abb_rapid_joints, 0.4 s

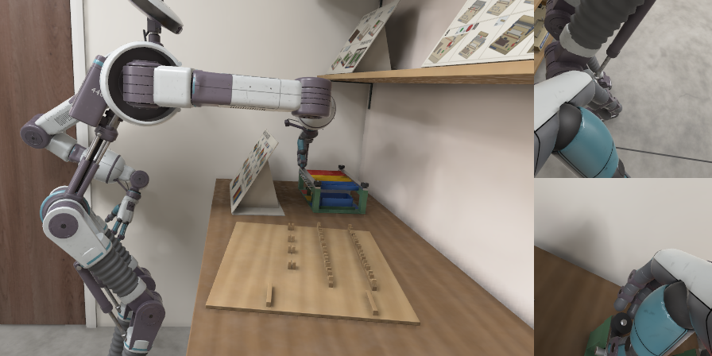R joints 115 23 -100 86 87 -43 3, 793 112 944, 1 -1 -100, 49 87 -1, 36, tips 21 30 153, 34 86 154, 9 86 154. L joints -34 35 8 128 50 -87 -62, -4 355 619, -53 33 -78, -1 92 40, 119, tips 21 14 152, 30 -130 154, 6 -130 154. Torso joints 454. Base. Camera -115 -1417 1280, 42 88 -23, 91 -42 6
T_ROB_R: MoveAbsJ [115.0,23.0,-99.9,85.6,87.5,-43.3,2.9], vmax, fine, tool0;
T_ROB_R: g_MoveTo 36.1;
T_ROB_R: Set_thumb [21.2,29.7,153.1];
T_ROB_R: Set_index [33.9,86.2,154.2];
T_ROB_R: Set_middle [9.2,86.2,154.3];
T_ROB_L: MoveAbsJ [-34.4,35.3,7.9,128.0,49.6,-86.8,-61.5], vmax, fine, tool0;
T_ROB_L: g_MoveTo 119.0;
T_ROB_L: Set_thumb [21.4,13.5,151.9];
T_ROB_L: Set_index [29.9,-129.6,153.6];
T_ROB_L: Set_middle [5.8,-130.1,154.5];
Set_torso [454.5];
Set_base [0.0,0.0,0.0];

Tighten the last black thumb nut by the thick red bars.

T_ROB_R: MoveAbsJ [108.8,19.7,-89.9,73.7,108.2,-56.9,-43.1], vmax, fine, tool0;
T_ROB_R: g_MoveTo 36.0;
T_ROB_R: Set_thumb [21.2,29.1,153.2];
T_ROB_R: Set_index [33.9,86.7,154.1];
T_ROB_R: Set_middle [9.2,86.2,154.2];
Set_base [0.0,-0.1,0.0];
